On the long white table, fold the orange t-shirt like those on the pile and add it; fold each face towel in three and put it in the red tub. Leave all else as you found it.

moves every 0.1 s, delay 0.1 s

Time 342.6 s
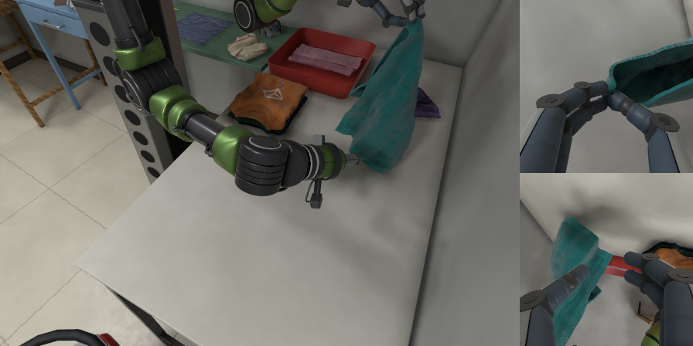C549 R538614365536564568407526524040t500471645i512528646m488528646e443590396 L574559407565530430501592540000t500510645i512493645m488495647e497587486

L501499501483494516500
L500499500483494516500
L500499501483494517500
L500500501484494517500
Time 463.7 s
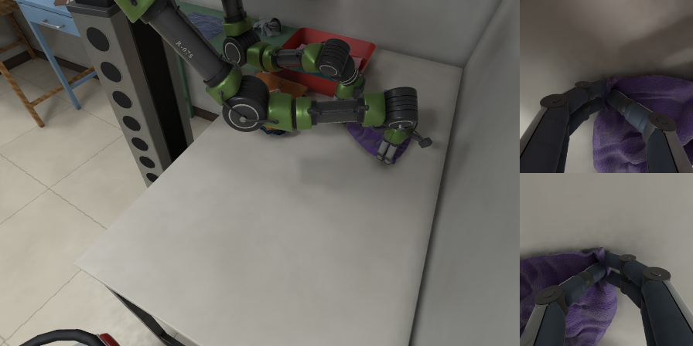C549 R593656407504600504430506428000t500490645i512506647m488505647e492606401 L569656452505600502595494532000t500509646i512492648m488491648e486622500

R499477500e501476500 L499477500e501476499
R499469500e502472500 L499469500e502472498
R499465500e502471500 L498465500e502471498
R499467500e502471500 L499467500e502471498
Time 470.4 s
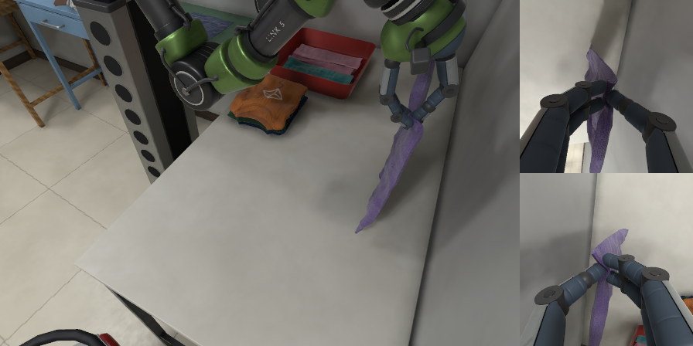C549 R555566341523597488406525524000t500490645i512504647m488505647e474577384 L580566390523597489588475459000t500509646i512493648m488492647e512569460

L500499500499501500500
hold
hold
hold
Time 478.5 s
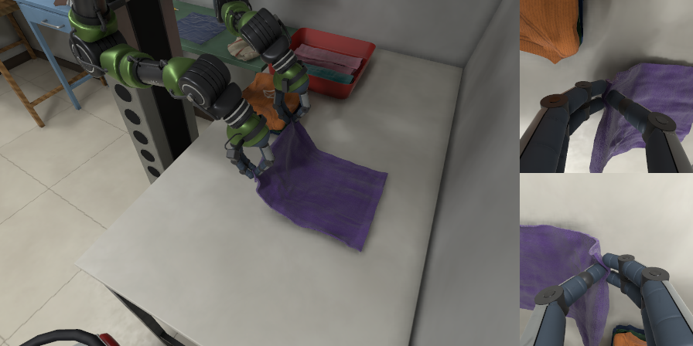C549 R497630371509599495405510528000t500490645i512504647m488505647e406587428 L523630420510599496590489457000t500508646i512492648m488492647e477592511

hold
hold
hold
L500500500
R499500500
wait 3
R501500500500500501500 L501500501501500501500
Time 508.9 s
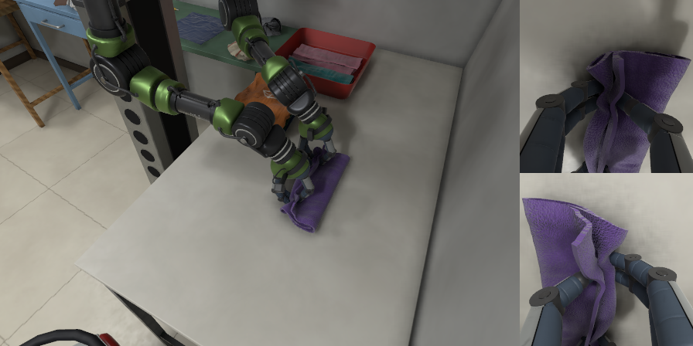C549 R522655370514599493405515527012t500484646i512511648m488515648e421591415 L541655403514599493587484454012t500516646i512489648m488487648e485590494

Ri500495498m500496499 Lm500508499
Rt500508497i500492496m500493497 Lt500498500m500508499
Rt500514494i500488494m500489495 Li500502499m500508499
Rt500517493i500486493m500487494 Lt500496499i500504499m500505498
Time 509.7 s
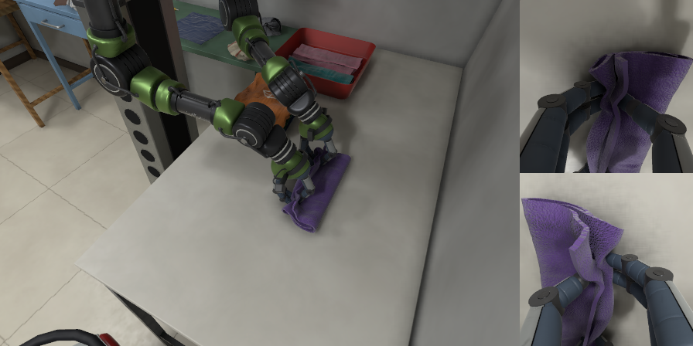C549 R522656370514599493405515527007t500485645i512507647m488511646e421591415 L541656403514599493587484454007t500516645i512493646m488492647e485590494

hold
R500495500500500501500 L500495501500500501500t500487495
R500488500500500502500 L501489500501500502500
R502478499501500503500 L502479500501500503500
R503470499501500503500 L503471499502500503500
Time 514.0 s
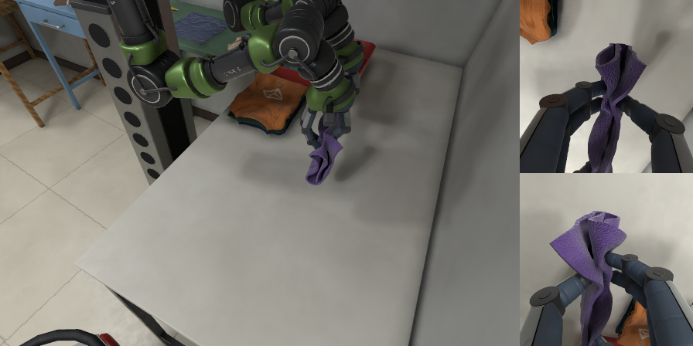C549 R536611377500600500400500506005t500486645i512507647m488510646e445591405 L547611413500600500596500473004t500514645i512494646m488493647e489587487

L499499501 B501496532
hold
hold
hold
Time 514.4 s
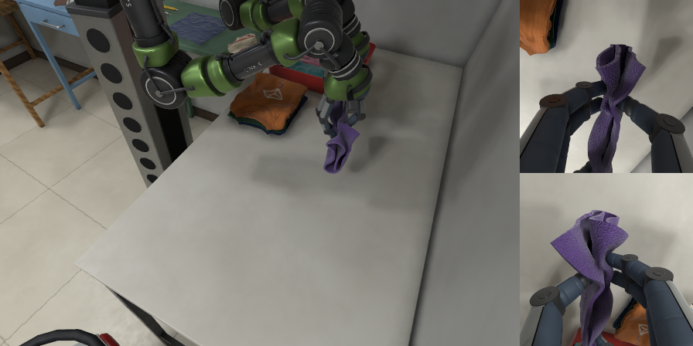C549 R544611385499600500400499497005t500486645i512507647m488510646e451591404 L551611422500600499598500483004t500514645i512494646m488493647e486587490

hold
hold
hold
hold
R502499503500498500500 L499499504500498500500
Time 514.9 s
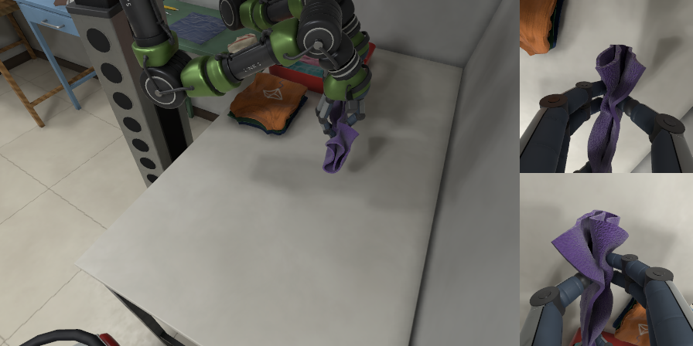C549 R544611385500600500400500497005t500486645i512507647m488510646e450591405 L551611422500600499598500482004t500514645i512494646m488493647e486587490

R505499506500496500500 L499499507500496500500
R508499509500493500500 L499499510500494500500
R510499511500492500500 L500499511500493500500
R512499513500490500500 L500498513500492500500
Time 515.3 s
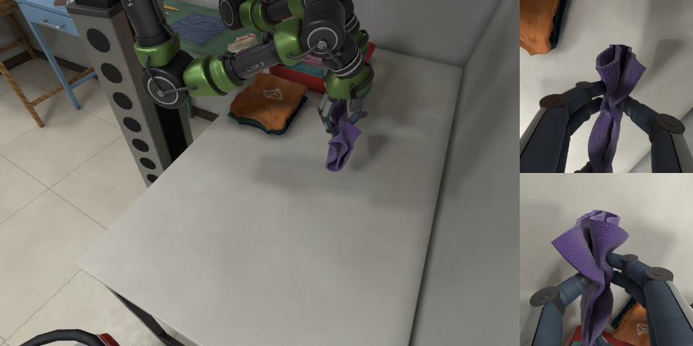C549 R545611387499600500400499492005t500487645i512507647m488510646e452591404 L551611424500600500599500487004t500514645i512494646m488493647e486588491

R514498515500489499500 L499498515500490500500
R516498518500488499500 L499498518500489500500
R517499521500487499500 L499499520500487500500
R518498525500485500500 L499499523501486500500
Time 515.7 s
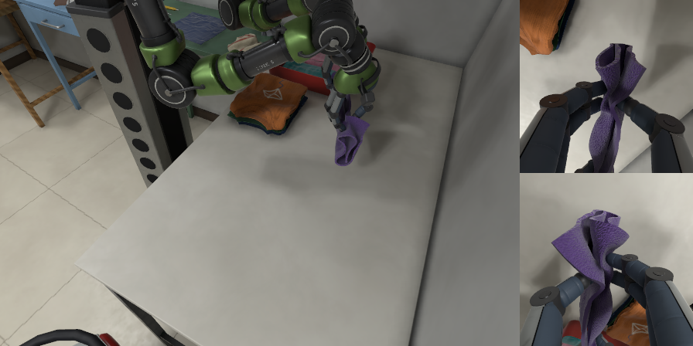C549 R550610391500600500402500480005t500487645i512507647m488509646e455591404 L551610429500600499600500497004t500514645i512494646m488493647e485588492

R518499529500484500500 L499499524501485500500
R519499534500482500500 L499499526501484500500
R521499537501481500500 L499499528500483500500
R522499541501480500500 L498499530500483500500
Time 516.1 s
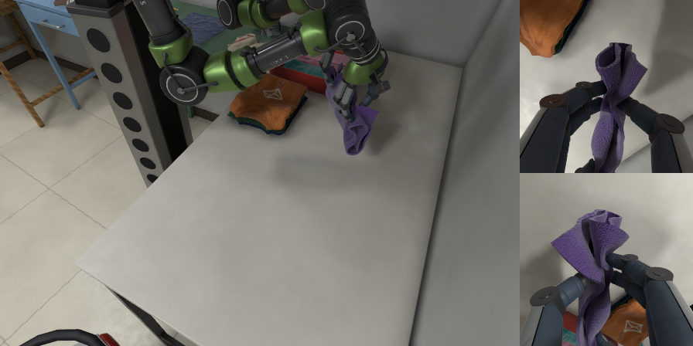C549 R556610401500600499407500463005t500487645i512507647m488509646e461589404 L551610436500600500599500514004t500514645i512494646m488493647e484589495

R523499543501480499500 L498499531500482500500
R523499545500480499500 L498499532500482500500
R523499546500481499500 L498500533500482500500
R522498547501481499500 L498499535501482500500
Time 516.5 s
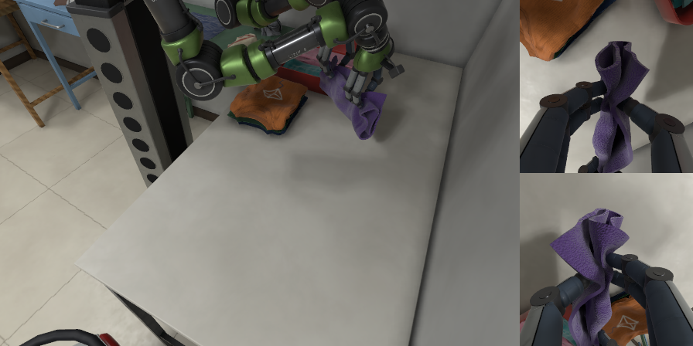C549 R564610414500600500418500443004t500487645i512507647m488509646e468587406 L551610446500600500594500534004t500514645i512494646m488493647e482590499

R520499549501482499500 L497500538501482500500
R517499552502483499500 L497499542502482499500
R515499555503484498500 L496499546502482498500
R512499557504485498500 L496499550503482498500
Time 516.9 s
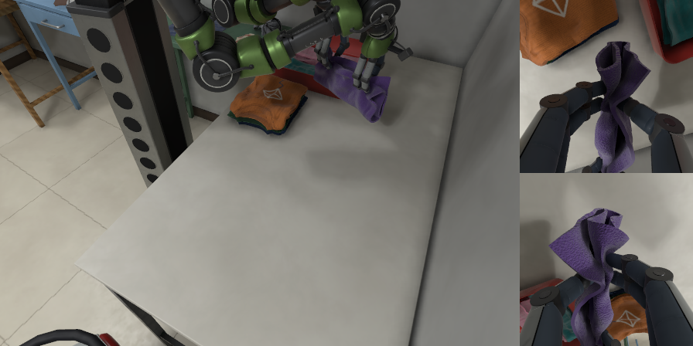C549 R571610431501600501431501428004t500487645i512507647m488509646e476584410 L550610459500600500586500552004t500514645i512494646m488493647e479591503

R510499558504486497500 L496500552504482497500
R509499557504486497500 L496500553505483497500
R509499557504487497500 L496500553505484497500
R508499556503487497500 L496499552504485497500
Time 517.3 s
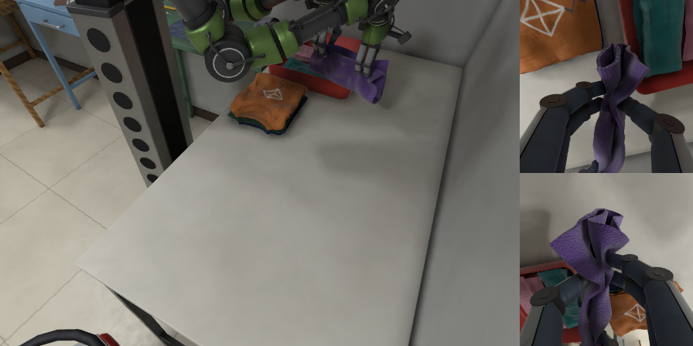C549 R575610449503600505444505418004t500487645i512507647m488509646e481582415 L549610476503600505574495568004t500514645i512494646m488493647e474592509

R507499556503488497500 L496499552503486497500
R506499556503489497500 L496500551503487497500
R505499557503489497500 L496499552503488497500
R504499557503490497500 L496499551504489497500
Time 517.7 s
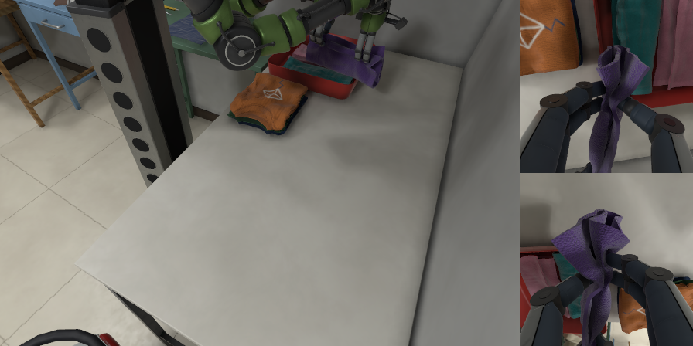C549 R577610468504600508455509411004t500487645i512507647m488509646e486578422 L548610493505600508562491578004t500514645i512495646m488493647e468592514

R504499556503491497500 L497499551504491497500
R504499555503493497500 L497500551504493498500
R504499555503494497500 L498500551503494498500
R504499555504495497500 L498500551503495498500
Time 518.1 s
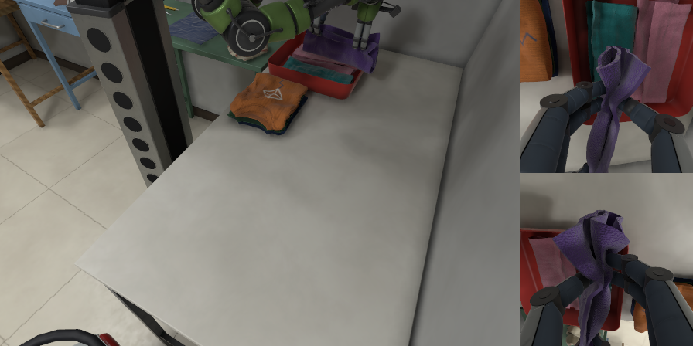C549 R579610487506599512465513407004t500487645i512507647m488509646e490574429 L548610510506599512554486583004t500514645i512495646m488493647e462592517

R504499555504495497500 L498500550504495497500
R504500552504496497500 L499500548504496497500
R503500549503496497500 L499500546504496497500
R503500545503497498500 L500501542503497498500
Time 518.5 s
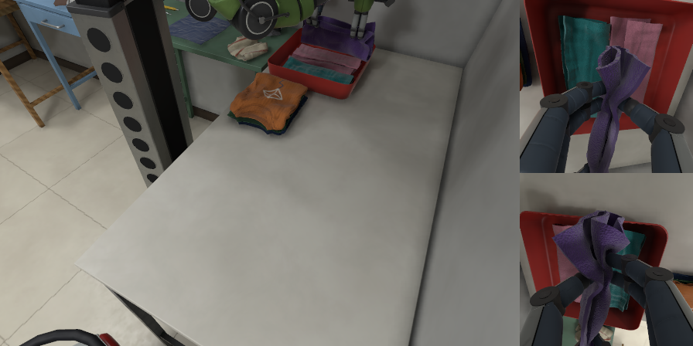C549 R580611505508598516470517406004t500487645i512507647m488509646e494568437 L548611526508598516549482585004t500514645i512495646m488493647e456591516

R503500542503498498500 L500501539503497498500
R502500538503499498500 L500501535503498498500
R502501535502499498500 L500500532503499498500
R501500531502499498500 L500500528
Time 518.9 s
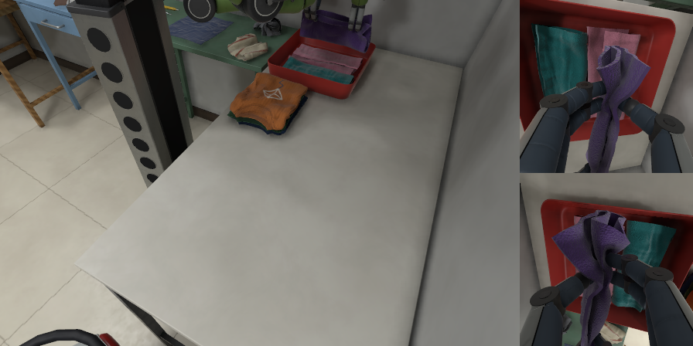C549 R581611519509598519473521406004t500487645i512507647m488509646e498561445 L548611539510598519546479586004t500514645i512495646m488493647e454591514

R501500527502499498500 L500500525502499499500
R500500523 L500500522502499499500
R499500519502500499500 L500500518
R499499512
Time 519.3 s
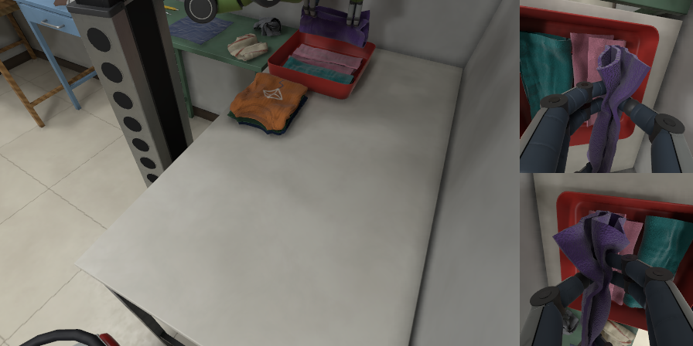C549 R582611529511597520474523406004t500487645i512507647m488508646e500555450 L549611547510597521545477586004t500514645i512495646m488493647e454591512

L499499505501500499500
hold
hold
hold
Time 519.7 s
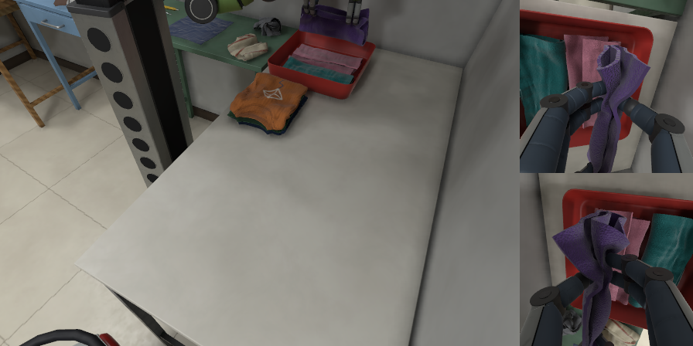C549 R582612531511597521473524406004t500487645i512507647m488508646e501553452 L549612550511597521545476586004t500514645i512495646m488493647e454591512

hold
hold
L499499499
hold
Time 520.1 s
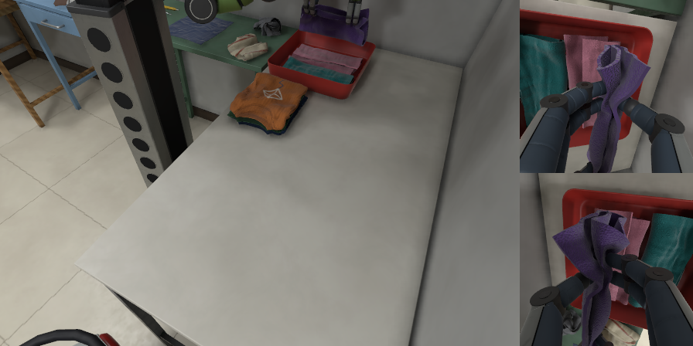C549 R582612531511597521473524407004t500487645i512507647m488508646e501553452 L549612550511597521545476586004t500514645i512495646m488493647e454591512

L498499498
hold
L498499499
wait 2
R499501498 L499501499
R499507498e501508500 L499507499e501509500
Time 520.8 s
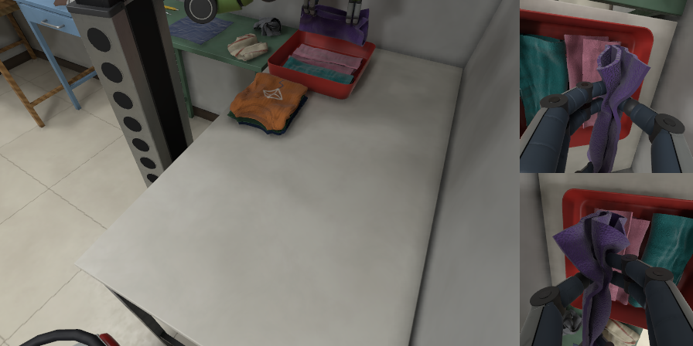C549 R582612531511597521473524406004t500487645i512507647m488508646e501553452 L549612549511597521545476586004t500514645i512495646m488493647e454591512

R499516498e501517500 L499517499e501518500
R498526499e501525500 L499526500e500526500
R499531499e501526501 L499532500e499528500
R499531500e501526501 L499531500e499528500
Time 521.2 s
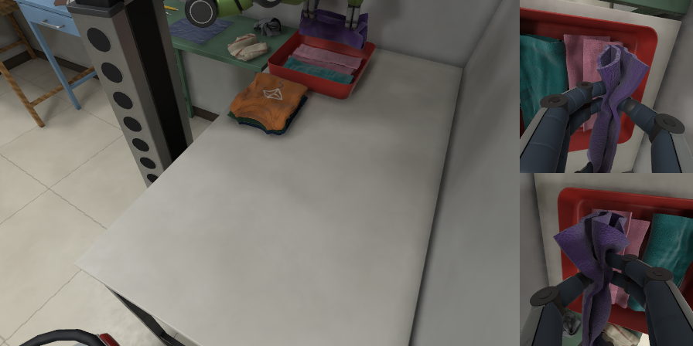C549 R582616531511597521473524406004t500487645i512507647m488508646e501557452 L549616549511597522545476586004t500514645i512495646m488493647e454595512

R499529499e501526501 L498530499e500528500
R499524499e500527500 L498524499e502528500
R498516499e500524500 L498516499e503524500
hold
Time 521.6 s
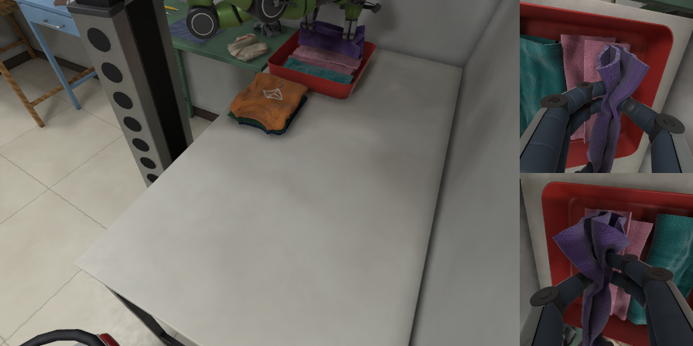C549 R582626531511597521474523406004t500487645i512507647m488508646e501566452 L549626549511597521545476586004t500514645i512495646m488493647e453604512

hold
hold
hold
hold
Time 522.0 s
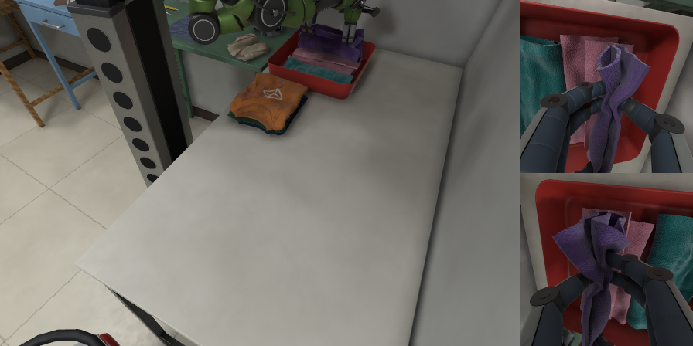C549 R582628531511597521474524406004t500487645i512507647m488508646e501570452 L549628549511597521545476586004t500514645i512495646m488493647e454608512

R499499499
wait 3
R499500501501499499500 L499501502
R499502503 L499503504501500499500
R499505505502499498500 L499505506503500498500
R499506506503500498500 L498507506504500498500
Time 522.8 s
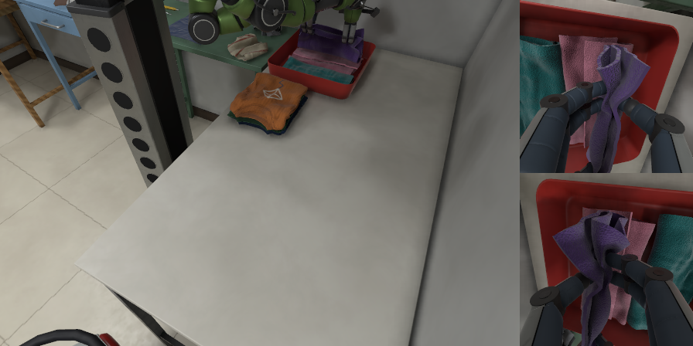C549 R582629531511597522474524407004t500487645i512507647m488508646e501570452 L549629550511597522545476586004t500514645i512495646m488493647e454608512

R498508504504500497500 L497508504504500497500
R497510501505500497500 L497510501504500497500
R495512496506500497500 L495511496505500497500
R494512491506500497500 L494512492506500497500
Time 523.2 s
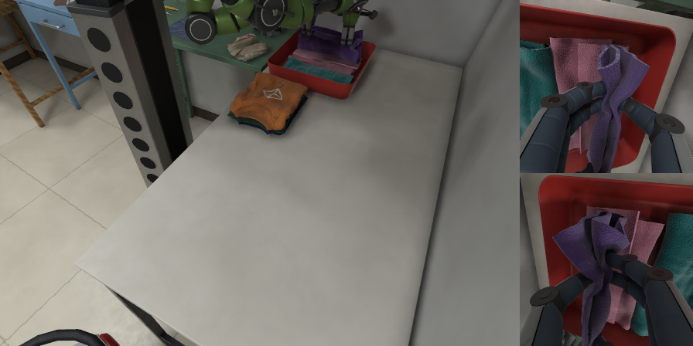C549 R582632533513596525475528407004t500487645i512507647m488508646e500571452 L549632552514596526545471585004t500514645i512495646m488493647e451607511

R493512487506500497500 L492513488506500497500
R492512486506500497500 L492513486506500497500
R492513485506500497500 L492513486505500497500
R492513486505500497500 L492513486505499497500
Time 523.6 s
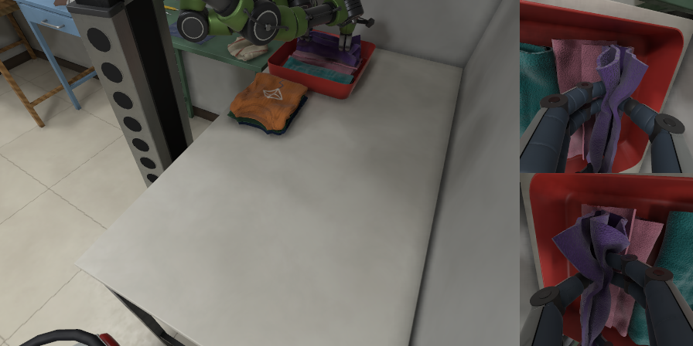C549 R580636530516593532476535409004t500486645i512507647m488508645e496578447 L547636549517593532544464582004t500514645i512495645m488493647e445606513

R492513486505500497500 L492513487505499497500
R492512487505500497500 L492512487505500497500
R492511486505500497500 L492511487505500497500
R492510486505500497500 L491511486504500498500
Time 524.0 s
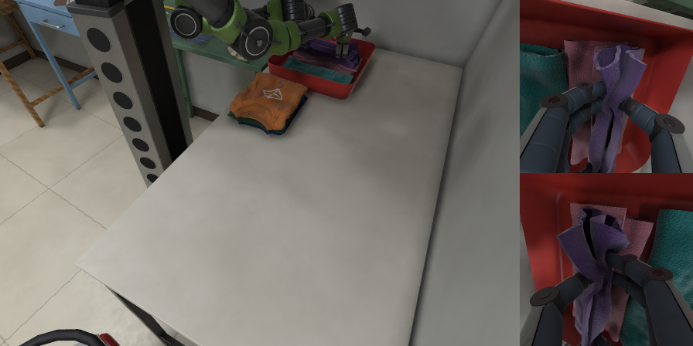C549 R578640526519591537477541412004t500486645i512507647m488508645e492585442 L545640545519591537542458580004t500515645i512495645m488493647e441605516

R492510486504500497500 L492510486504500498500
R493510487504500498500 L492510487504500498500
R493509488504500498500 L493509488503500498500
R494508489 L493508490503500498500
